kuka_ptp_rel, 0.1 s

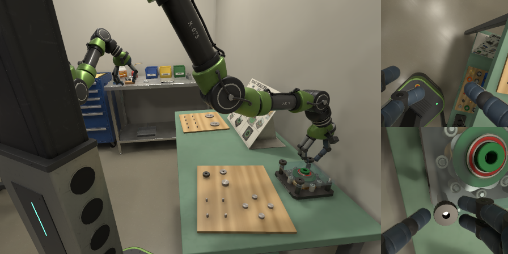R joints 48 21 65 -9 -53 -164, 447 -637 77, -5 9 -99, -50 86 10, 30, tips 0 -24 145, 12 23 146, -12 23 147. L joints 17 5 124 37 -97 127, 512 279 307, 18 3 -98, 66 -75 10, 57, tips 0 31 145, 12 -57 147, -12 -29 147. Torso joints 825. Base. Camera -345 -508 515, 82 40 -41, 42 -91 -3

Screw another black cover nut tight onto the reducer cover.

R: PTP_REL {A1 0.02, A2 -0.04, A3 0.08, A4 0.04, A5 -0.03, A6 -0.04}
R: GRIP(30.3)
L: PTP_REL {A1 0.02, A2 -0.03, A3 0.06, A4 0.01, A5 -0.02, A6 0.00}
